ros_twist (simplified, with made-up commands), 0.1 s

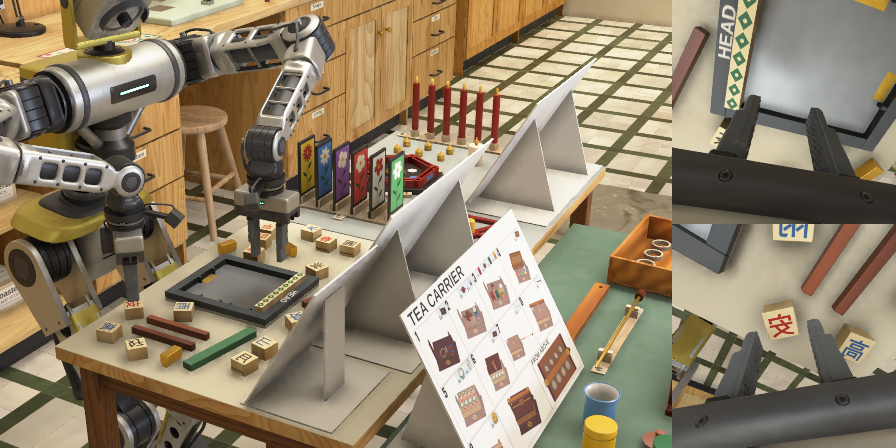R 299 -220 57, -1 0 -100, 76 -65 -1, 43. L 426 4 74, 1 0 -100, -99 -15 -1, 43. Base. Camera 1509 -1317 879, -53 75 -40, 82 58 0

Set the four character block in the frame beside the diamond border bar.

right_twist: {linear: {x: 0.000, y: 0.000, z: 0.000}, angular: {x: 0.00, y: 0.00, z: 0.00}}
right_gripper: {position: 0.043}
left_twist: {linear: {x: -0.168, y: 0.181, z: 0.002}, angular: {x: -0.01, y: 0.04, z: 0.15}}
left_gripper: {position: 0.043}
cmd_vel: {linear: {x: 0.000, y: 0.000}, angular: {z: 0.00}}
